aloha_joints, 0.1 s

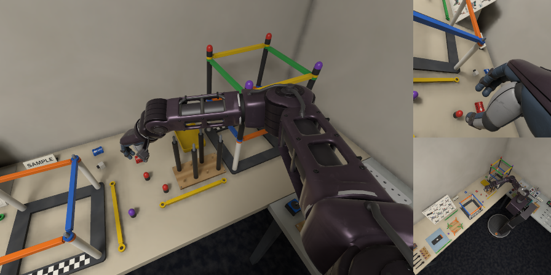R joints 82 31 -95 97 65 -48 28, 534 11 1009, 1 1 -100, 69 73 1, 33, tips 12 17 104, 20 62 106, 5 63 105, -9 33 55, -18 33 50. Torso joints 758. Base. Head -23 47. Camera 125 -33 1479, 63 -26 -73, -39 -92 0
[1.425, 0.534, -1.651, 1.688, 1.130, -0.829, 0.485, 0.41, 0.012, 0.017, 0.104, 0.020, 0.062, 0.106, 0.005, 0.063, 0.105, -0.009, 0.033, 0.055, -0.018, 0.033, 0.050, 0.758, 0.000, 0.000, 0.000, -0.399, 0.821]

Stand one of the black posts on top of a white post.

[1.405, 0.620, -1.635, 1.753, 1.021, -0.891, 0.670, 0.41, 0.013, 0.017, 0.105, 0.020, 0.063, 0.105, 0.005, 0.063, 0.106, -0.009, 0.034, 0.056, -0.018, 0.033, 0.050, 0.758, 0.000, 0.000, 0.000, -0.399, 0.823]
